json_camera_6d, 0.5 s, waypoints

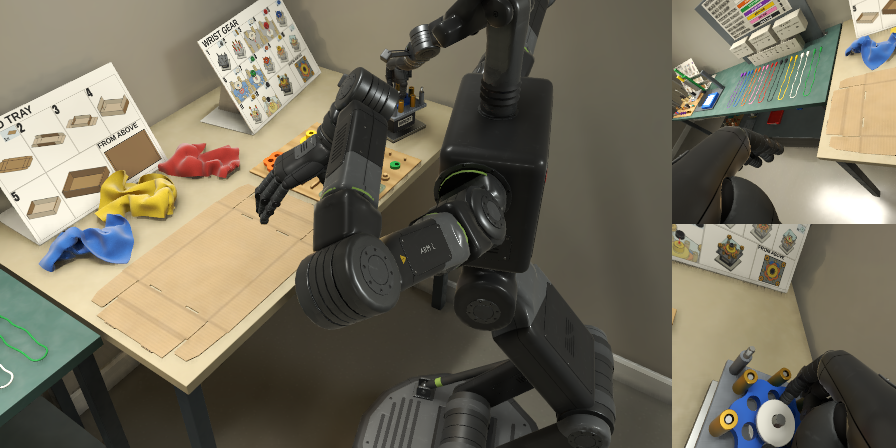R 169 -371 1942, -1 77 64, -41 -58 70, 27, tips 15 16 124, 15 73 126, 7 44 66, -10 42 58, -22 41 53. L -55 -29 1107, 3 77 63, 100 -7 4, 96, tips 15 12 123, 21 -106 124, 4 -106 125, -13 -107 122, -28 -104 102. Base. Camera 1069, -3 -77 -64
{"right": {"position": [0.169, -0.371, 1.942], "rotation": [-0.911, 0.259, -0.320, -0.412, -0.584, 0.699], "gripper": 0.027, "thumb": [0.015, 0.016, 0.124], "index": [0.015, 0.073, 0.126], "middle": [0.007, 0.044, 0.066], "ring": [-0.010, 0.042, 0.058], "little": [-0.022, 0.041, 0.053]}, "left": {"position": [-0.055, -0.029, 1.107], "rotation": [-0.073, -0.631, 0.772, 0.997, -0.070, 0.038], "gripper": 0.096, "thumb": [0.015, 0.012, 0.123], "index": [0.021, -0.106, 0.124], "middle": [0.004, -0.106, 0.125], "ring": [-0.013, -0.107, 0.122], "little": [-0.028, -0.104, 0.102]}, "base": [0.000, 0.000, 0.000]}

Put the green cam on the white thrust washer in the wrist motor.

{"right": {"position": [0.165, -0.391, 1.884], "rotation": [-0.961, 0.177, -0.211, -0.276, -0.616, 0.737], "gripper": 0.037, "thumb": [0.015, 0.011, 0.124], "index": [0.015, 0.082, 0.126], "middle": [0.007, 0.044, 0.072], "ring": [-0.010, 0.039, 0.062], "little": [-0.021, 0.039, 0.056]}, "left": {"position": [-0.055, -0.029, 1.106], "rotation": [-0.073, -0.631, 0.772, 0.997, -0.070, 0.038], "gripper": 0.096, "thumb": [0.015, 0.012, 0.123], "index": [0.021, -0.106, 0.124], "middle": [0.004, -0.106, 0.125], "ring": [-0.013, -0.107, 0.122], "little": [-0.028, -0.104, 0.102]}, "base": [0.000, 0.000, 0.000]}
